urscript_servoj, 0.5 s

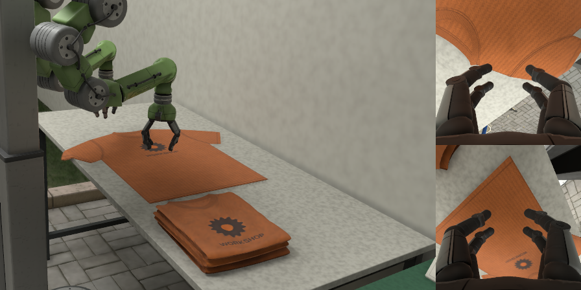R joints -11 -55 76 81 135 127 9, 338 -145 161, 0 0 -100, -74 67 0, 56, tips 18 -37 146, 18 35 147, -18 35 147, -18 -36 147. L joints 25 -21 45 82 51 -135 60, 394 345 133, 0 0 -100, -82 -58 0, 57, tips 18 37 147, 18 -36 147, -18 -36 147, -18 36 147. Torso joints 843. Base. Camera -613 -1524 775, 62 71 -34, 77 -64 8
servoj([-0.1959, -0.9574, 1.3228, 1.4050, 2.3623, 2.2110, 0.1520]) # right
rq_move(142) # right
set_thumb([0.018, -0.037, 0.146]) # right
set_index([0.018, 0.035, 0.147]) # right
set_middle([-0.018, 0.035, 0.147]) # right
set_ring([-0.018, -0.036, 0.147]) # right
servoj([0.4419, -0.3629, 0.7917, 1.4274, 0.8817, -2.3563, 1.0537]) # left
rq_move(140) # left
set_thumb([0.018, 0.037, 0.147]) # left
set_index([0.018, -0.036, 0.147]) # left
set_middle([-0.018, -0.036, 0.147]) # left
set_ring([-0.018, 0.036, 0.147]) # left
set_torso([0.843])
set_base([0.000, 0.000, 0.0000])

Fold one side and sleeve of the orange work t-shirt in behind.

servoj([-0.0405, -0.8756, 1.2156, 1.2903, 2.4824, 1.9983, -0.2086]) # right
rq_move(139) # right
set_index([0.018, 0.036, 0.147]) # right
set_middle([-0.018, 0.036, 0.147]) # right
servoj([0.4737, -0.2139, 0.5954, 1.3749, 0.7624, -2.1806, 0.5316]) # left
rq_move(138) # left
set_index([0.018, -0.037, 0.147]) # left
set_middle([-0.018, -0.037, 0.147]) # left
set_ring([-0.018, 0.037, 0.147]) # left
